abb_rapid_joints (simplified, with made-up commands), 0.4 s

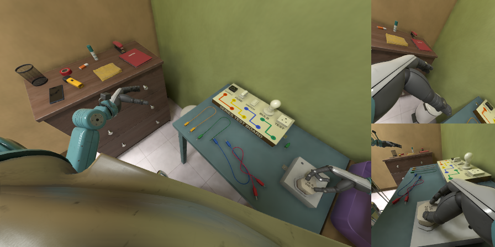R joints 24 54 -21 44 116 -95 -57, 332 -435 77, -45 60 -66, 80 60 -1, 13, tips 17 26 124, 16 66 125, 6 43 74. L joints -16 14 26 131 40 -49 64, 429 340 219, 68 -63 -39, -65 -76 9, 96, tips 15 12 123, 21 -106 124, 4 -106 125. Torso joints 388. Base. Camera 108 23 618, 51 17 -84, 32 -95 0
T_ROB_R: MoveAbsJ [23.5,54.1,-20.6,43.7,116.4,-94.5,-56.7], v10, fine, tool0;
T_ROB_R: g_MoveTo 13.5;
T_ROB_R: Set_thumb [16.6,26.0,124.1];
T_ROB_R: Set_index [16.0,65.5,124.9];
T_ROB_R: Set_middle [6.5,43.3,73.8];
T_ROB_L: MoveAbsJ [-16.4,14.0,26.1,130.8,39.9,-48.7,64.1], v10, fine, tool0;
T_ROB_L: g_MoveTo 96.0;
T_ROB_L: Set_thumb [15.1,11.9,123.1];
T_ROB_L: Set_index [21.2,-105.6,124.3];
T_ROB_L: Set_middle [4.1,-106.1,125.3];
Set_torso [387.9];
Set_base [0.0,0.0,0.0];

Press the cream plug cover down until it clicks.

T_ROB_R: MoveAbsJ [30.3,49.8,-23.5,31.3,112.1,-97.0,-63.0], v150, fine, tool0;
T_ROB_R: g_MoveTo 15.0;
T_ROB_R: Set_thumb [14.4,26.5,124.1];
T_ROB_R: Set_index [14.7,68.0,125.6];
T_ROB_R: Set_middle [6.4,43.4,73.8];
T_ROB_L: MoveAbsJ [-15.8,13.8,25.7,130.9,39.0,-49.2,64.4], v10, fine, tool0;
